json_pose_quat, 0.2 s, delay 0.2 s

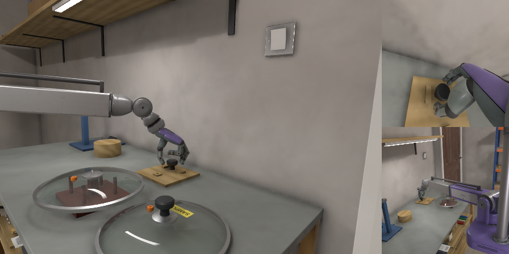R 882 -338 44, 0 0 -100, 90 -43 0, 56, tips 15 12 122, 24 83 122, 6 83 123, -9 32 78, -18 32 70. Base. Camera 381 -1052 309, 63 76 -15, 78 -63 2
{"arm": {"position": [0.882, -0.338, 0.044], "rotation": [0.002, -0.845, -0.535, 0.000], "gripper": 0.056, "thumb": [0.015, 0.012, 0.122], "index": [0.024, 0.083, 0.122], "middle": [0.006, 0.083, 0.123], "ring": [-0.009, 0.032, 0.078], "little": [-0.018, 0.032, 0.070]}, "base": [0.000, 0.000, 0.000]}

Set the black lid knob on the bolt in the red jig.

{"arm": {"gripper": 0.044, "thumb": [0.015, 0.017, 0.122], "index": [0.024, 0.074, 0.122], "middle": [0.006, 0.076, 0.123], "ring": [-0.009, 0.031, 0.077], "little": [-0.017, 0.032, 0.070]}}
